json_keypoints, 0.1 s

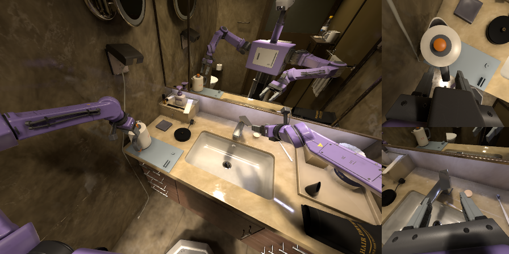R 649 -287 1028, 80 19 -57, 24 -97 0, 65. L 558 370 1002, 32 2 -95, -8 -100 -5, 50. Base. Head 7 43. Camera 132 10 1473, 73 9 -68, 12 -99 0
{"right": {"points": [553.1, -310.5, 1096.8, 638.6, -246.1, 1028.0, 658.5, -328.4, 1027.9]}, "left": {"points": [519.6, 367.4, 1115.3, 555.0, 335.2, 999.7, 560.6, 405.4, 1003.4]}, "base": [0.0, 0.0, 0.000], "head": [0.123, 0.749]}

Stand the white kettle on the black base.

{"right": {"points": [553.1, -310.4, 1096.9, 638.7, -246.1, 1028.1, 658.6, -328.4, 1028.0]}, "left": {"points": [495.1, 358.3, 1101.1, 543.3, 330.6, 989.0, 535.9, 400.7, 990.7]}, "head": [0.120, 0.749]}
